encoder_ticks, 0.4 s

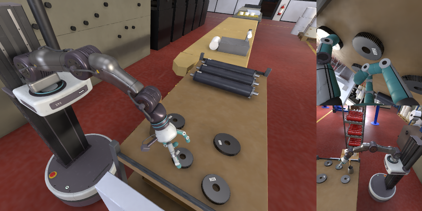R joints -6 69 46 35 -120, 676 65 43, 49 5 -87, -52 82 -25, 81, tips 0 -63 123, -15 -9 80, -54 31 123. Torso joints 577. Camera 750 -231 508, -36 67 -65, 86 50 5
1981,2828,2576,2449,687,81,0,-63,123,-15,-9,80,-54,31,123,577

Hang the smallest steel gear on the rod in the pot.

1978,2867,2547,2438,686,81,0,-63,123,-15,-9,80,-54,31,123,577
